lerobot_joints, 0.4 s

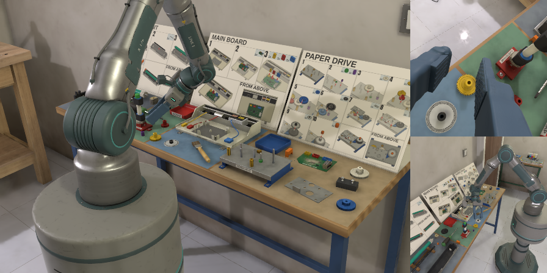R joints 8 41 111 55 60 28, 515 112 97, -9 73 -68, 98 18 5, 35. Torso joints 219. Base. Camera -778 -559 741, 83 31 -46, 33 -94 -6
{"j1.pos": 7.7, "j2.pos": 40.7, "j3.pos": 110.5, "j4.pos": 55.2, "j5.pos": 59.6, "j6.pos": 28.2, "grip.pos": 38, "t1.pos": 219.4, "forward.pos": 0.0, "left.pos": 0.0, "turn_left.pos": 0.0}

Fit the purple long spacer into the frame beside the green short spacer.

{"j1.pos": -0.2, "j2.pos": 44.8, "j3.pos": 108.8, "j4.pos": 62.8, "j5.pos": 52.3, "j6.pos": 30.3, "grip.pos": 38, "t1.pos": 219.4, "forward.pos": 0.0, "left.pos": 0.0, "turn_left.pos": 0.0}
